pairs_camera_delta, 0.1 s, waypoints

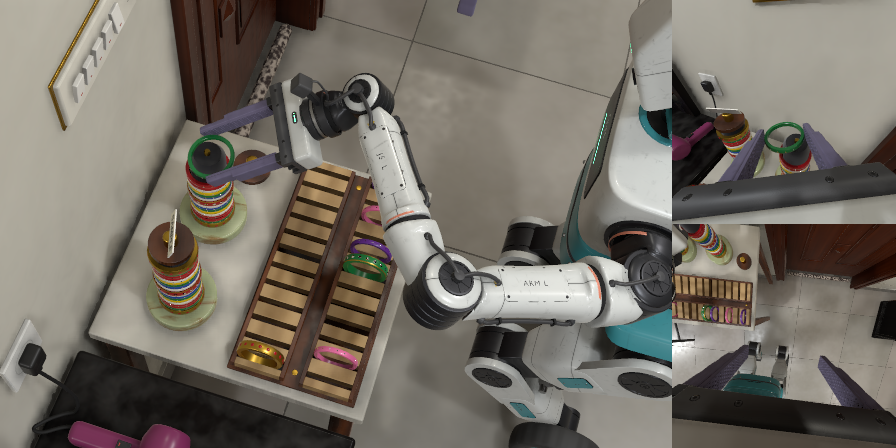R 216 -377 1484, -6 45 89, 33 -83 45, 128. L -185 -105 1491, -90 28 34, -16 -93 34, 70. Base. Camera 1531, 6 -46 -89

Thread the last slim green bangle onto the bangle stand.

R: position x=+0 y=+0 z=+1 | L: position x=-9 y=-14 z=+20 rotation rx=-7.4 ry=-4.6 rz=+8.8 grip=-9 | base forward=+0 left=+0 turn_left=+0.0
